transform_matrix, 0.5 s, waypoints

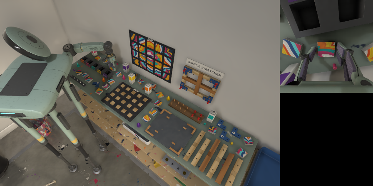R 590 -330 25, 0 0 -100, 74 67 0, 62. Base. Camera -666 -728 1162, 63 7 -77, 7 -100 -4
matrix: -0.673 0.739 -0.002 0.590 0.739 0.673 -0.002 -0.330 0.000 -0.003 -1.000 0.025; gripper: 0.062
base: 0.000 0.000 0.000

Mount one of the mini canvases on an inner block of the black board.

matrix: -0.673 0.739 -0.002 0.590 0.739 0.673 -0.003 -0.330 -0.001 -0.004 -1.000 0.021; gripper: 0.042
